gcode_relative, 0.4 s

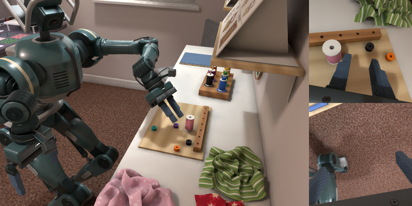R 336 -423 59, 0 0 -100, 0 -100 0, 110. L 598 -39 80, 71 -19 -68, -26 -97 0, 31. Base. Camera 793 -769 571, -31 81 -50, 93 37 3

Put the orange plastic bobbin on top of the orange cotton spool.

T2 G91 G1 X4.0 Y-64.8 Z-15.3 A0.6 B1.8 C-2.5 S31.0
